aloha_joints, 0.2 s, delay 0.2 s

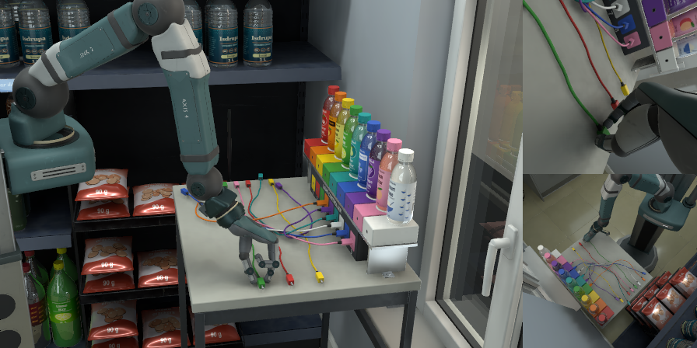R joints 46 51 122 -33 -37, 399 -364 15, -15 -36 -92, 95 -30 -3, 4, tips 15 33 124, 15 62 125, 7 43 74. Torso joints 733. Base. Camera -174 -1384 752, 45 80 -39, 87 -48 1
[0.805, 0.882, 2.122, -0.579, -0.638, 0.04, 0.015, 0.033, 0.124, 0.015, 0.062, 0.125, 0.007, 0.043, 0.074, 0.733, 0.000, 0.000, 0.000]

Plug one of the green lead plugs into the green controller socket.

[0.807, 0.883, 2.123, -0.578, -0.640, 0.00, 0.015, 0.039, 0.123, 0.016, 0.054, 0.124, 0.007, 0.043, 0.074, 0.732, 0.000, 0.000, 0.000]
